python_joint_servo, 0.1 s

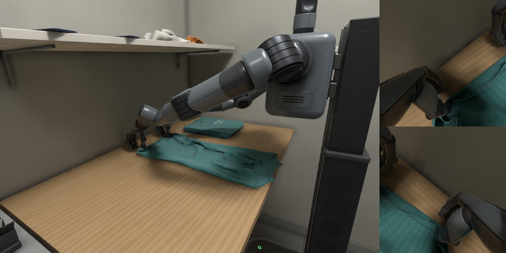R joints 47 9 -32 48 12 -54 37, 745 -111 824, -2 0 -100, 100 -2 -2, 32, tips 17 23 124, 26 71 125, 6 71 124, -15 71 121. L joints 60 22 -71 50 40 -45 54, 753 97 822, -1 0 -100, -100 3 1, 32, tips 17 -23 123, 26 -71 124, 6 -71 124, -15 -71 121. Torso joints 689. Base. Camera -6 833 1251, 49 -82 -31, -86 -51 -3
right.servo_j([0.819, 0.164, -0.551, 0.842, 0.205, -0.948, 0.650])
right.gripper.move(0.032)
right.move_thumb(0.017, 0.023, 0.124)
right.move_index(0.026, 0.071, 0.125)
right.move_middle(0.006, 0.071, 0.124)
right.move_ring(-0.015, 0.071, 0.121)
left.servo_j([1.043, 0.389, -1.235, 0.868, 0.700, -0.779, 0.943])
left.gripper.move(0.032)
left.move_thumb(0.017, -0.023, 0.123)
left.move_index(0.026, -0.071, 0.124)
left.move_middle(0.006, -0.071, 0.124)
left.move_ring(-0.015, -0.071, 0.121)
torso.move(0.689)
base.move(0.000, 0.000, 0.000)

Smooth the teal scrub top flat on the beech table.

right.servo_j([0.819, 0.160, -0.564, 0.810, 0.158, -0.864, 0.690])
right.gripper.move(0.031)
right.move_thumb(0.017, 0.022, 0.124)
left.servo_j([1.037, 0.369, -1.245, 0.823, 0.631, -0.714, 0.989])
left.move_index(0.026, -0.071, 0.125)
left.move_ring(-0.015, -0.070, 0.121)
